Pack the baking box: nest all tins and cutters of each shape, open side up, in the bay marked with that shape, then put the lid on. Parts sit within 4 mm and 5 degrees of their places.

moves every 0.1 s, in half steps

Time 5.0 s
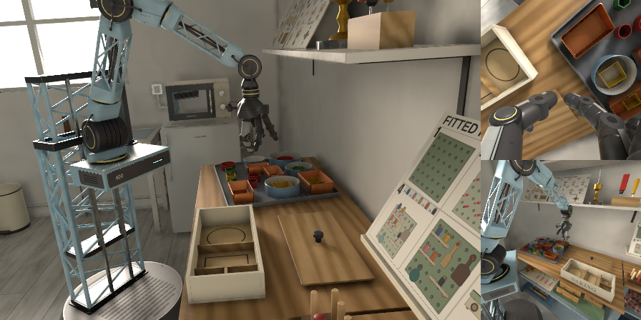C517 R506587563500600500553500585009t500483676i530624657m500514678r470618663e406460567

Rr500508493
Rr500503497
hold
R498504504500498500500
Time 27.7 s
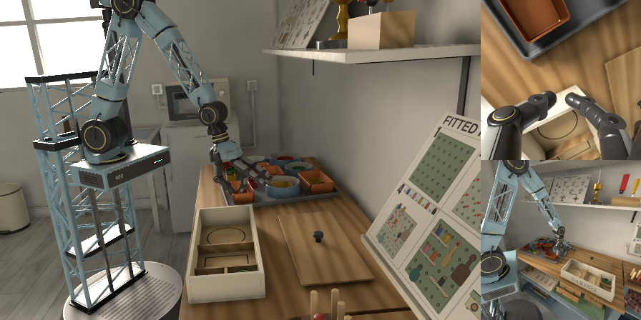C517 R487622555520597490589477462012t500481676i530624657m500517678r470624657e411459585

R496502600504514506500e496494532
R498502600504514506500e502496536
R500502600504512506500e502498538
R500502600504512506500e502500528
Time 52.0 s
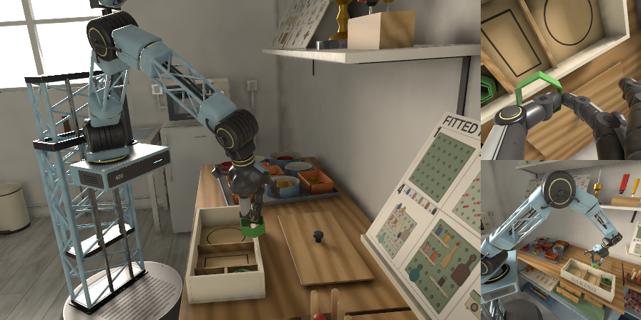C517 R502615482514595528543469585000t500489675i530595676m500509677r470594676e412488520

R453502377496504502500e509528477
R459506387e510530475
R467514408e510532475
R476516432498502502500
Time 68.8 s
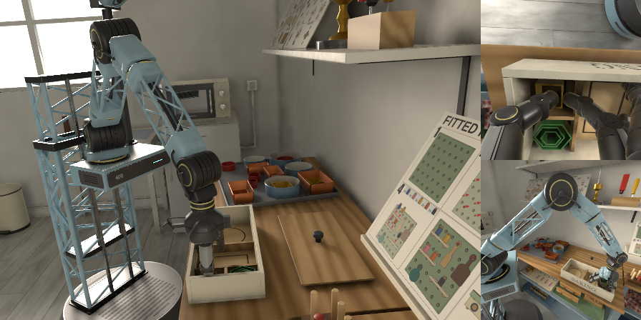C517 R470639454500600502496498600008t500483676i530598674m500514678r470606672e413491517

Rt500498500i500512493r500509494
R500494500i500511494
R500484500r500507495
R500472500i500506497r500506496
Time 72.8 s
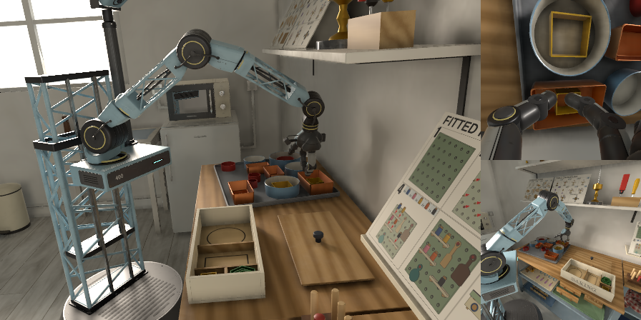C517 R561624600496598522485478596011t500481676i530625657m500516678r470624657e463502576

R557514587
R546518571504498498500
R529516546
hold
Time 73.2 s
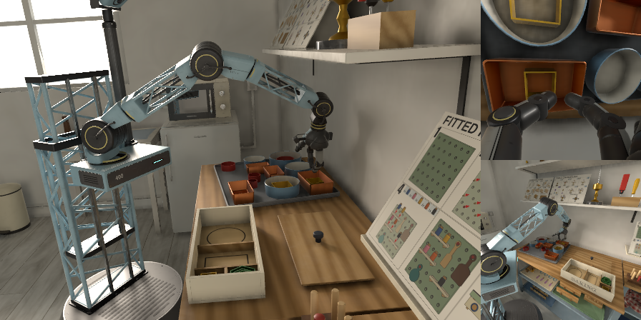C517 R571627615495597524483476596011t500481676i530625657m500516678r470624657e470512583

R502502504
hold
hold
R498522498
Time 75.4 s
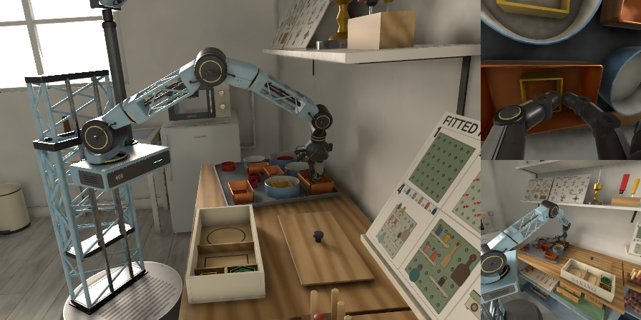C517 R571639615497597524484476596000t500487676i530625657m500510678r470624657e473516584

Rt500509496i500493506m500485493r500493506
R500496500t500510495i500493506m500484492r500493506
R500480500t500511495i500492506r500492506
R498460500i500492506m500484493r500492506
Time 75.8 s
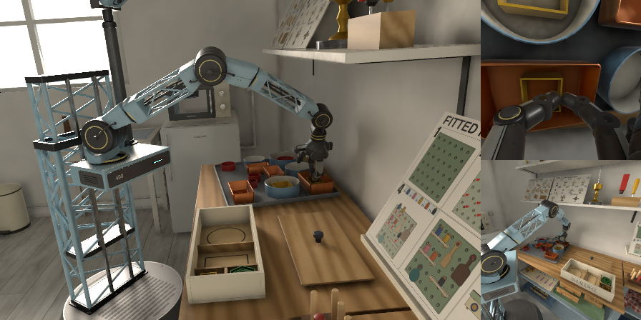C517 R571637615497597524484476596000t500488675i530615665m500509677r470615664e472516584

R498440498i500492506r500492506
R496430494i500492505r500492505
R482434471i500492505r500492505
R463444444i500492505r500492505
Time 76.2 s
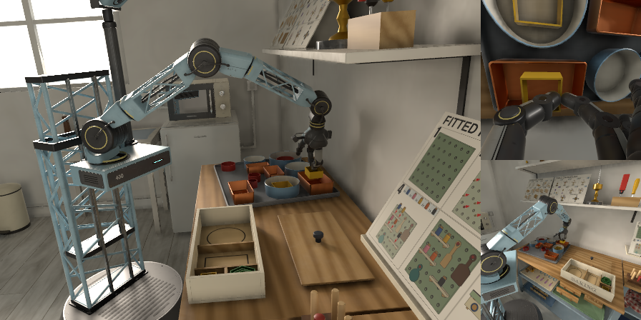C517 R569624612497597524484476596000t500488675i530606671m500509677r470606671e468508582

R443464413500502502500i500492504r500492504
R434482398
R428496392498502502500
R428496390498502500500i500495502m500485493r500495502
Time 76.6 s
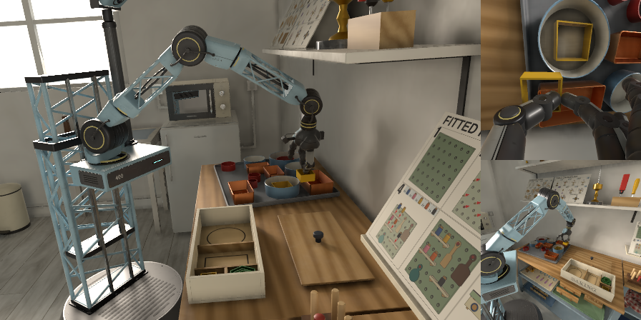C517 R556620591497597523485477596000t500488675i530598675m500509677r470598675e458497572

R428496392498502500500e449458455
R426494390500504502500e450464457
R426496390
R426496390498502502500
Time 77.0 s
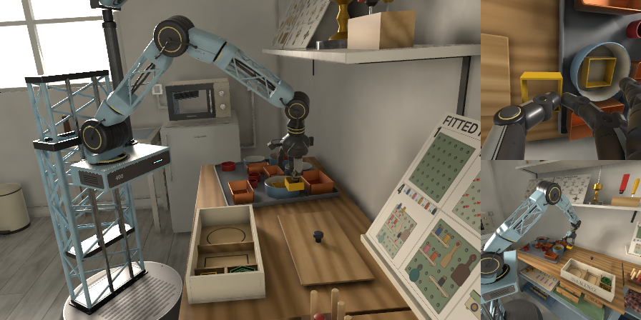C517 R541619568498597523487477596000t500488675i530595676m500509677r470595676e448489562

R428496390498502502500
R428496392498502502500
R428496388
R428496388498502502500
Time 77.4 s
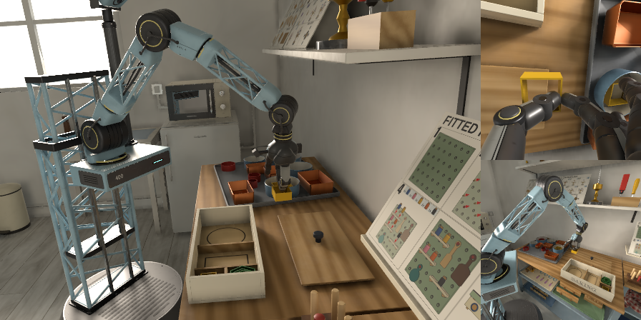C517 R527619545498597522488478597000t500488675i530595676m500509677r470595676e437484552

R428496390498504502500e458484465
R428494392e458486467
R428496392e458490463
R428496390500502500500e458494461
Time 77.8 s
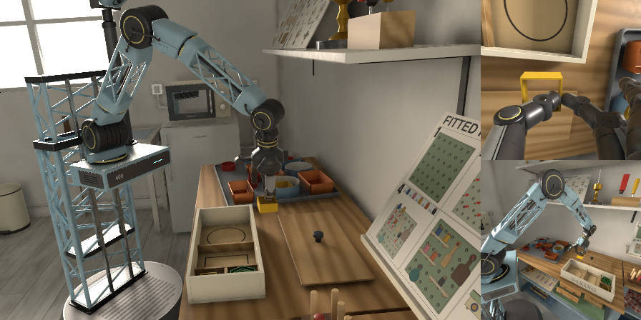C517 R513618523498598521490478597000t500488675i530595676m500509677r470595676e429482544

R428496390498504500500
R426496390
R428496392498502502500
R428496390
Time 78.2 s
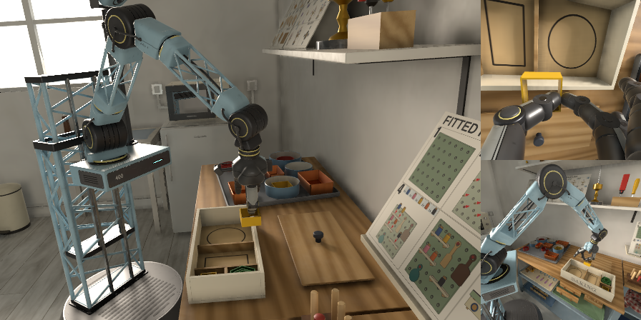C517 R498617500498598521492479597000t500488675i530595676m500509677r470595676e420481536

R428496390498502500500
R428496390498504500500
R428496392
R428496392498502502500
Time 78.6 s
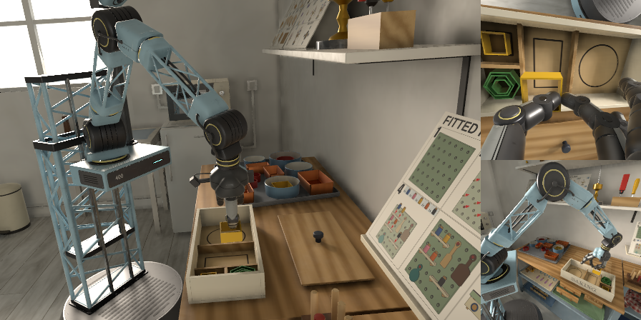C517 R484616477499598520494480598000t500488675i530595676m500509677r470595676e413483527

R430502396498502502500e476518463
R436508402498504500500e488520469
R449516421e496522472
R461520440e503520480
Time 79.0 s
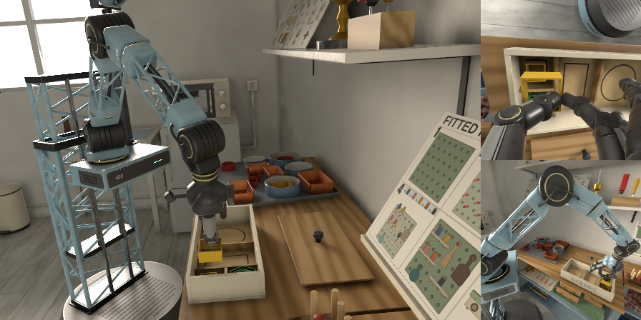C517 R472618458499598520495480598000t500488675i530595676m500509677r470595676e409488520

R478512467e507512490
hold
hold
hold
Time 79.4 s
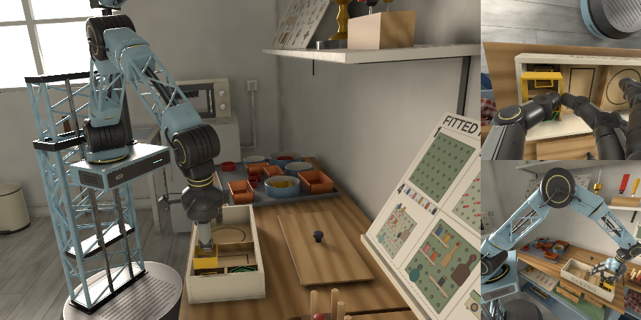C517 R470619456499598519496481598000t500488675i530595676m500509677r470595676e410489518

R502520500496502500500
R502540500494502498500
R502556500
R500558500
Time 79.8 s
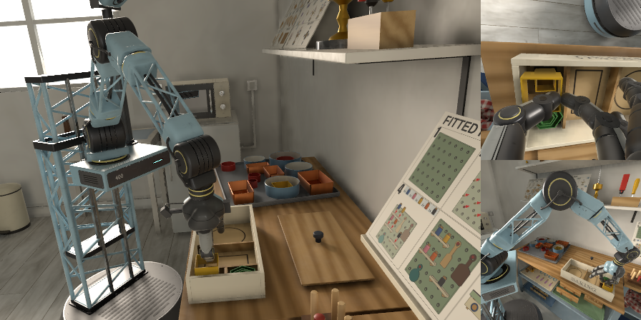C517 R471627455500599517496483598000t500488675i530595676m500509677r470595676e411491517

R500554500
R500546500
R500532500
R500530502
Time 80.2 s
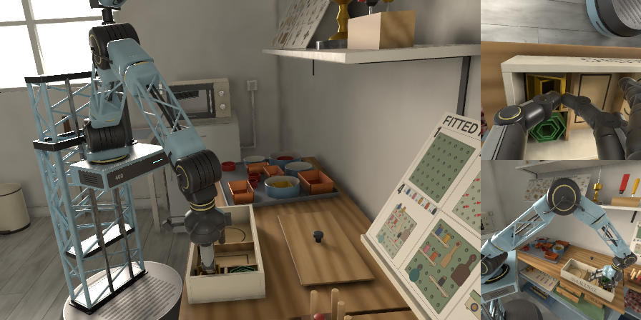C517 R471636456500599517496483598000t500489675i530595676m500509677r470595676e413495514

R500520498
hold
R500498500
hold
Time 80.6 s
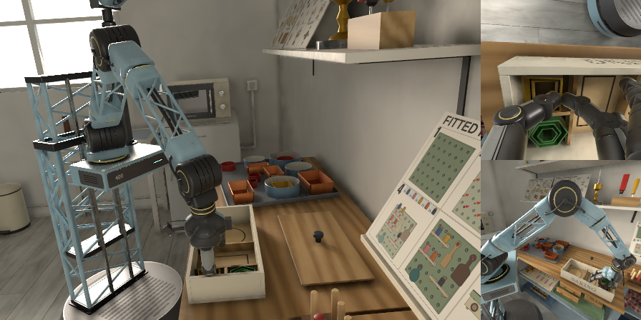C517 R471638455500599517496483598000t500489675i530595676m500509677r470595676e413496513

Rt500508497m500488495
Rt500503499m500496499
Rt500499500m500501500
hold
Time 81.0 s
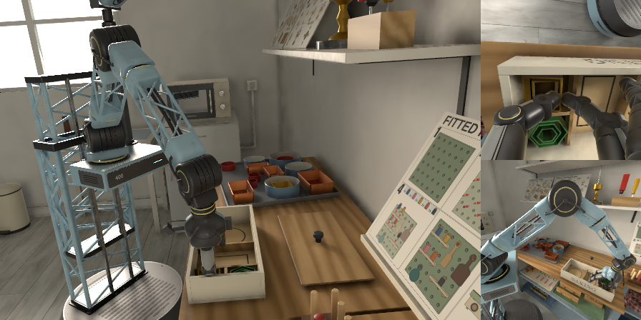C517 R471637455500599517496483598000t500488675i530595676m500511678r470595676e413496513

Rm500500499
Rt500499500m500500499
Rt500497500m500503500
Rt500495500m500504500
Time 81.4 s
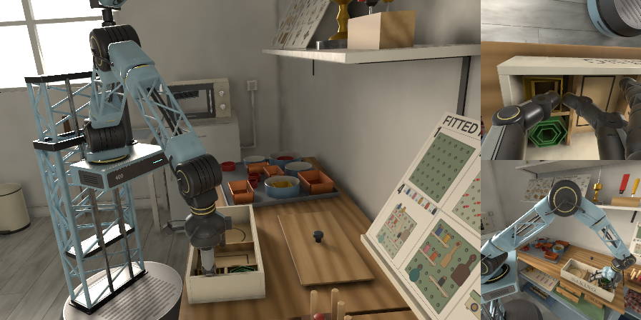C517 R471637456500599517496483599003t500486675i530595676m500513677r470595676e413496513

Rm500503500
Rt500495500m500501500
R500498498
R500490498t500496500
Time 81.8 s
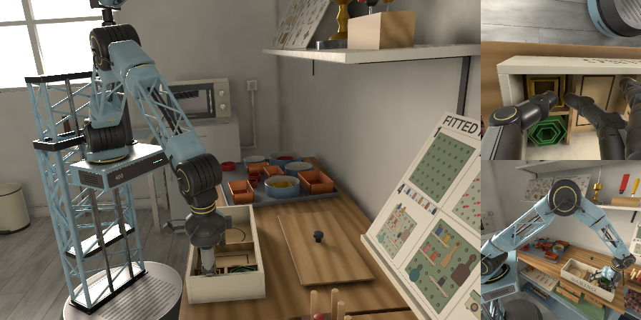C517 R471637456500599516496484599008t500483675i530595676m500515677r470595676e413496513

R498480498
R498466500i500504498r500504498
R500460500t500500501i500515492m500501500r500515492
R502472500i500520489m500501501r500520489
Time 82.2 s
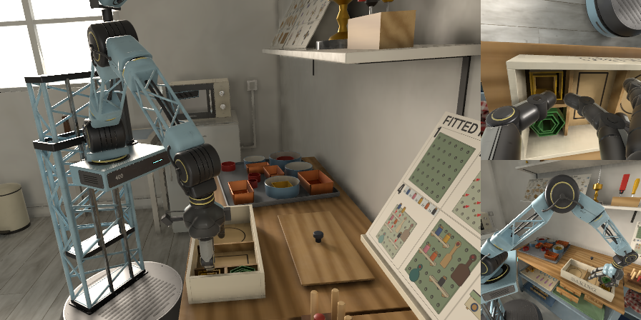C517 R471630455500599517496483599011t500481675i530604672m500515677r470604672e412493515

Ri500519488r500519488
R500500500i500514490r500514489
Ri500510492m500501500r500510492
R500494502
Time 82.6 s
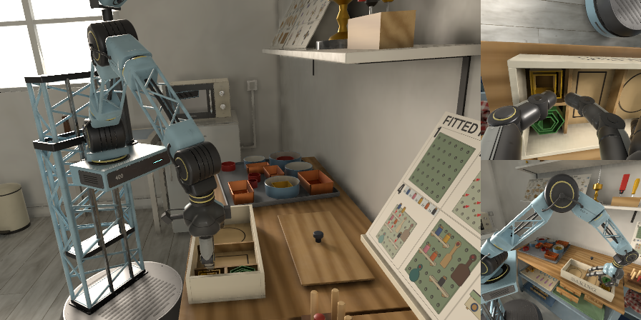C517 R471630455500599517496483598012t500481676i530622659m500516678r470622659e412493515

R502474506i500504497r500504497
R507452518
R521456553502500500500e504466538
R537474590506498500500e515466547
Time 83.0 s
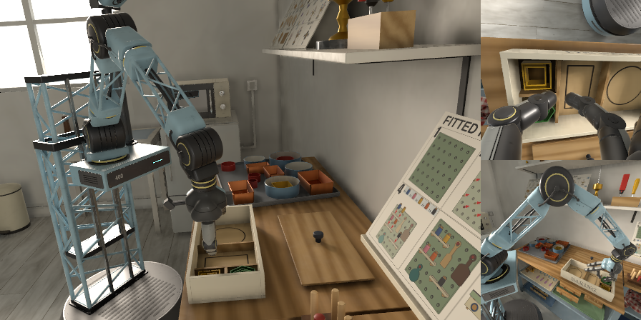C517 R473623463500598518496482598012t500481676i530625657m500517678r470625657e411488520

R547492615506496500500
R549496619506496500500
R547498619506496502500
R549500619508496502500
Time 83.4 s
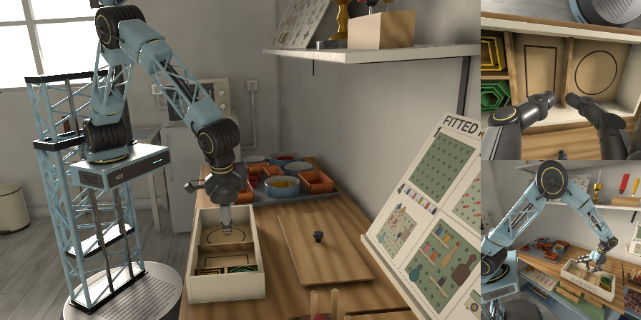C517 R483622487499598521494479598012t500481676i530625657m500517678r470625657e414482530

R549498621508496500500
R547498619508498500500
R549498619506498500500
R549500619506496500500e526490542
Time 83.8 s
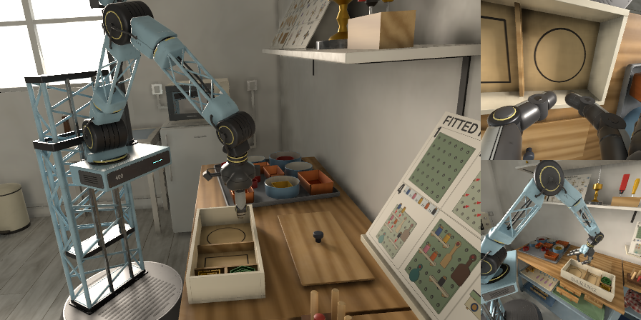C517 R493622512498597525492475596012t500481676i530625657m500517678r470625657e418479538

R549498621508496500500e528492542
R549498619508496500500
R549500619508496500500
R547500619506498500500
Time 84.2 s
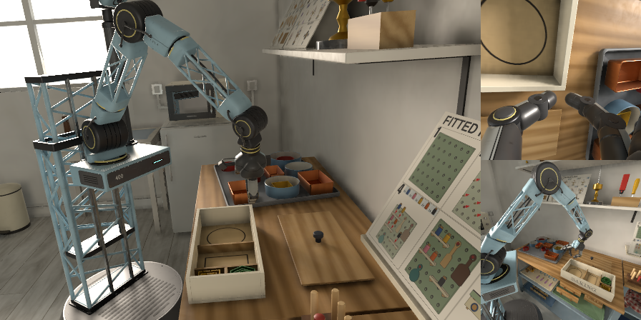C517 R502621537497595530490470595012t500481676i530625657m500517678r470625657e424477546

R549498619506498500500
R549498621506496500500
R547500619508496500500
R547500619508498500500e534506536
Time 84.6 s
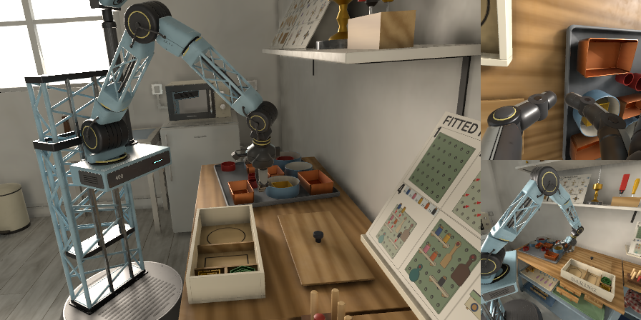C517 R511621561495594533488466593012t500481676i530625657m500517678r470625657e429478553

R549498619506498500500
R549498621506496500500
R549500619506496498500
R547502615508498498500
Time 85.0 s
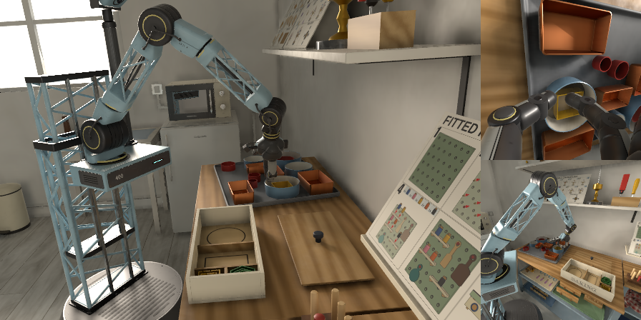C517 R521621586494593537486463592012t500481676i530625657m500517678r470625657e437480561

R545510613506498500500
R542520603506498500500e546526533
R533530580
R523532555504498498500
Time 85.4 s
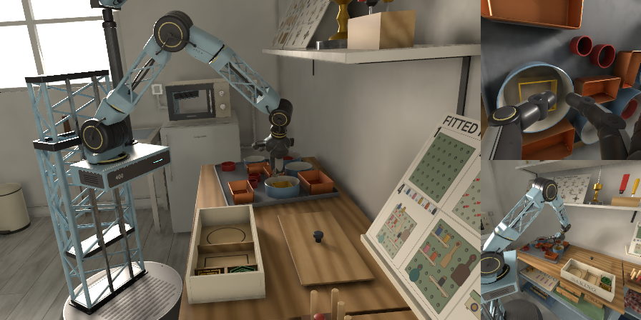C517 R528626606493592539485460590012t500481676i530625657m500517678r470625657e446485568

R510522529
hold
hold
hold
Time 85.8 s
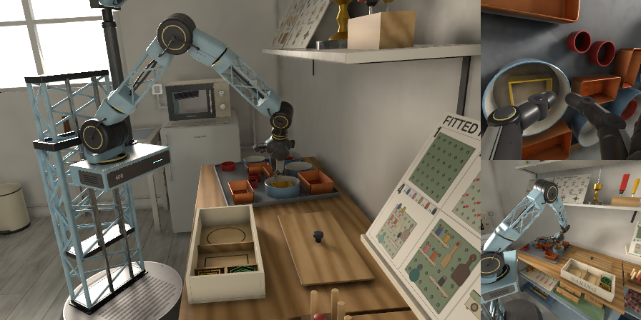C517 R529628608493591540485459590012t500481676i530625657m500517678r470625657e448487568

R500522498
R498542496
R498546496
R500536498
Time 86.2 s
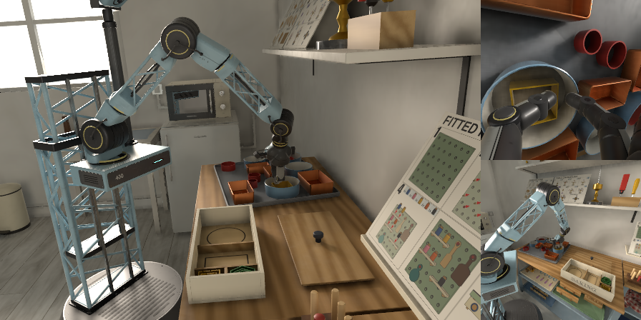C517 R529635608493591540485459590012t500481676i530625657m500517678r470625657e451491567

R498528500
R500526500
R500514500
hold
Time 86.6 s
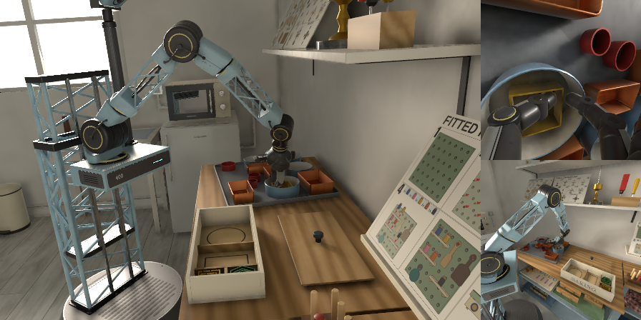C517 R529639608493591540484459590012t500481676i530625657m500517678r470625657e453494566

R498500500
hold
Rt500502500m500498500
Rt500505500m500495500
hold
Rt500505500m500495500
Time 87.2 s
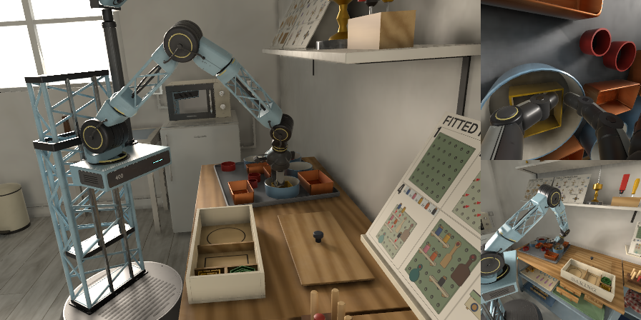C517 R529639608493591540484459590005t500485676i530625657m500513678r470625657e453493566

Rt500505500m500495500
Rt500505500m500495500
Rt500502499m500496498
Rt500506497i500497503m500490495r500495504
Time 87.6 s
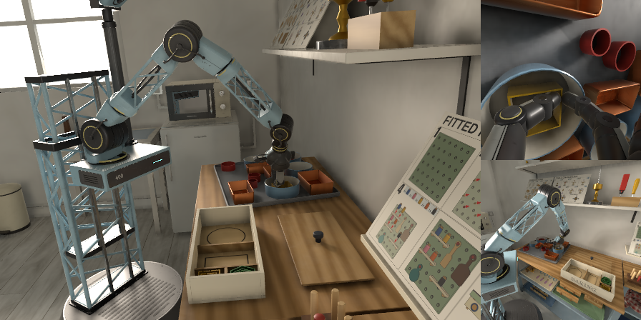C517 R529639608493591540484459590000t500488676i530624657m500511678r470624657e453493566

Rt500510495i500493506m500483492r500493506
Rt500510495i500492507m500483492r500493506
R500496500t500511495i500492506m500483492r500492506
R500480500i500492506r500492506
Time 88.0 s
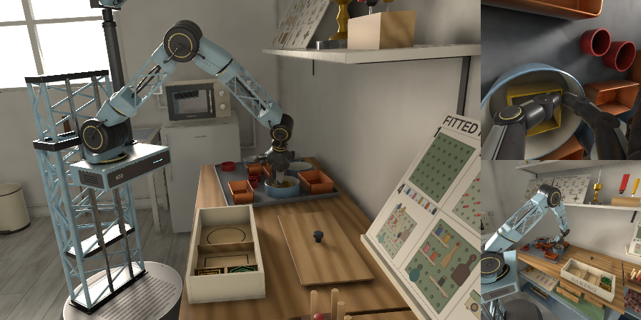C517 R529638608493591540484459590000t500489675i530615665m500509678r470615665e453493566

R500458500i500492506r500492506
R500438500i500492505r500492505
R498428498r500492505e467462516
R495422486500500502500r500493504
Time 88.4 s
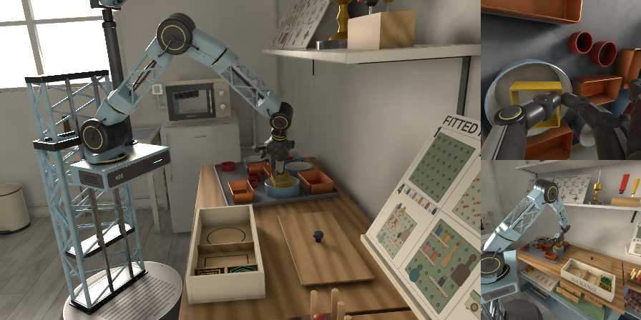C517 R529626607493591540484459590000t500489675i530606671m500509677r470605671e448487567

R486424469i500495503r500493504
R472446432498502504500i500494503
R456474399496502504500
R447492379496502506500i500496502r500497501
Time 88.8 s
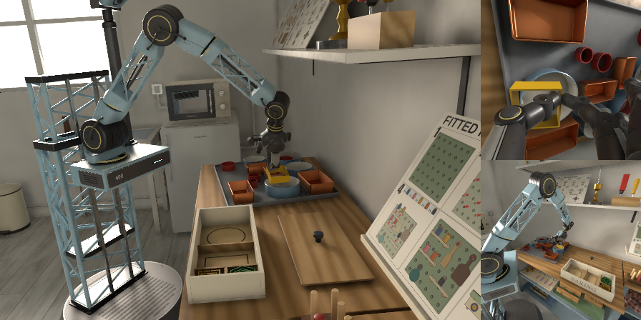C517 R522617592492592538486461591000t500489675i530600674m500509677r470600674e439480565

R445496373496502506500i500496502e466486464
R445496375496502506500r500497501e468488468
R445496377496502506500i500497501r500497501e470490468
R445496375496502508500
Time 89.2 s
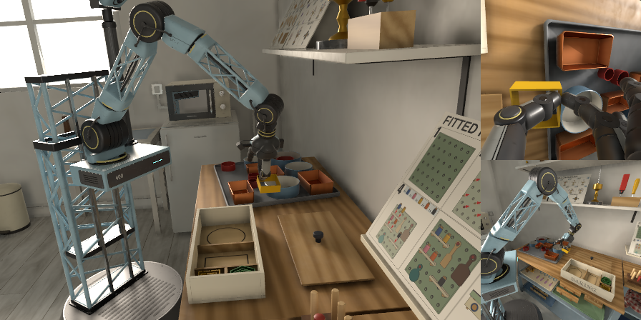C517 R512616566490593536489463592000t500489675i530596676m500509677r470596676e432477558

R445496375496502508500
R445496375494502506500
R445496375494502506500
R445496375496502506500
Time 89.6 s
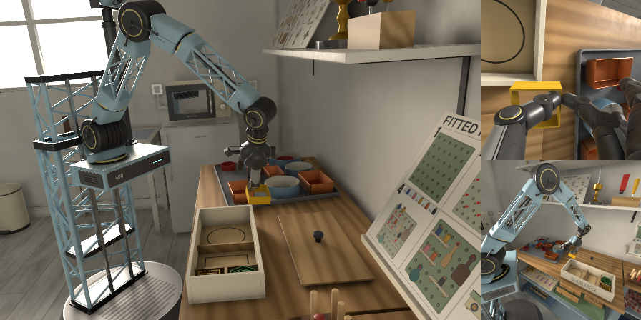C517 R501615540487593533492466594000t500489675i530595676m500509677r470595676e426477550

R445496375496502506500e484508467
R445496375496502506500
R447496379494502506500
R447498377494502508500
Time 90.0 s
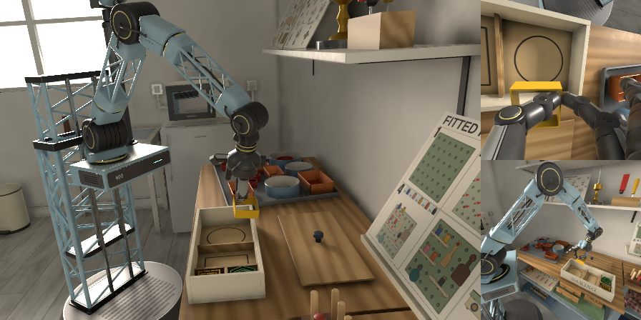C517 R490614515484594531495468595000t500489675i530595676m500509677r470595676e422479542

R445496375494504506500
R445494377496502506500
R445496377496502506500
R447496377496502506500e494526460
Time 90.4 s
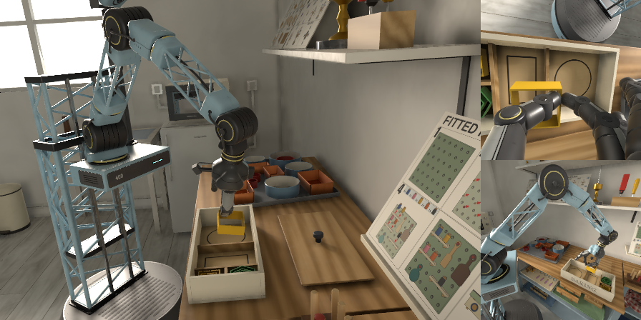C517 R479613489481594529497470595000t500489675i530595676m500509677r470595676e419483533

R447498377494502506500
R447500381494502506500
R451506387496502506500
R459512407496502506500
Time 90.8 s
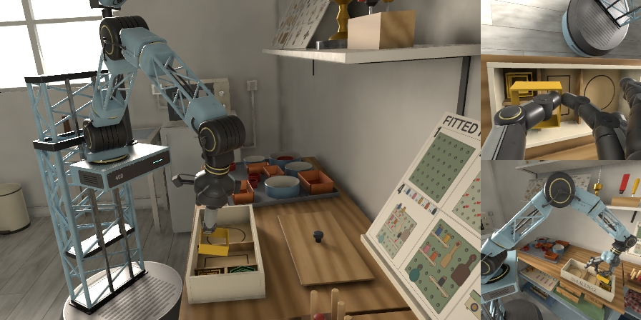C517 R469613465478594527500473596000t500489675i530595676m500509677r470595676e418490523

R470516430
R484510463
R493504486
hold
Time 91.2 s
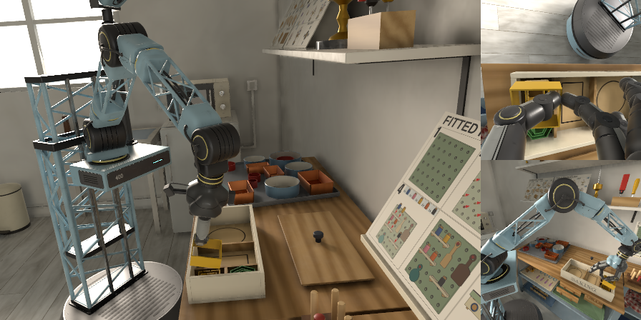C517 R466615458477594526501474597000t500489675i530595676m500509677r470595676e418494518

hold
R504520500
R504542498498500498500
R504562500
